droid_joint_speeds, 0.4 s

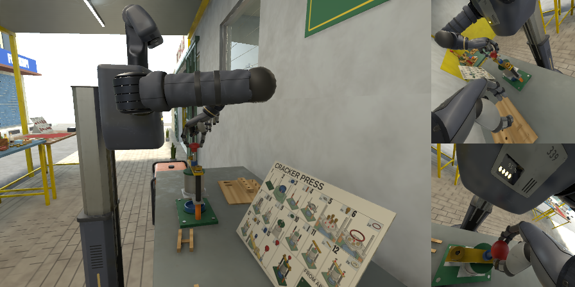R joints 95 16 -94 116 -52 69 111, 254 32 303, -1 0 -100, -94 33 1, 38, tips 15 19 124, 25 72 125, 6 73 125, -10 43 56, -22 42 51. L joints 104 83 -99 109 130 -88 -81, 370 337 331, 0 0 -100, 30 95 0, 41, tips 15 -19 124, 24 -75 125, 7 -75 125, -10 -40 66, -21 -39 60. Torso joints 842. Base. Camera 162 -871 466, 20 97 -17, 98 -20 1

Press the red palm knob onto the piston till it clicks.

[-0.02, 0.00, -0.02, -0.01, -0.02, -0.01, -0.01, 0.76, 0.000, 0.000, 0.000, 0.000, 0.000, 0.000, 0.000, 0.000, 0.000, 0.000, 0.000, 0.000, 0.000, 0.000, 0.000, 0.00, 0.00, 0.00, 0.00, 0.00, 0.00, 0.00, 0.58, 0.000, 0.000, 0.000, 0.000, 0.000, 0.000, 0.000, 0.000, 0.000, 0.000, 0.000, 0.000, 0.000, 0.000, 0.000, 0.000, 0.000, 0.000, 0.000]
